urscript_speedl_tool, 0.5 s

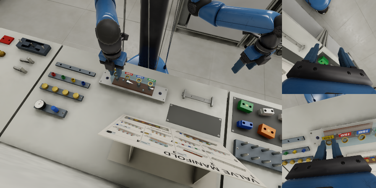R -89 591 391, 0 100 0, 96 0 -30, 22. L 461 568 414, 0 100 0, 95 0 30, 64. Base. Camera 1534, 3 90 44, 100 -3 0

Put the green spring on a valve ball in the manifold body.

speedl(in_tool([-0.018, -0.078, -0.021, 0.00, 0.00, 0.00]), a=5) # right
rq_move(176) # right
speedl(in_tool([0.000, 0.000, 0.000, 0.00, 0.00, 0.00]), a=5) # left
rq_move(82) # left
set_base([0.000, 0.000, 0.000])
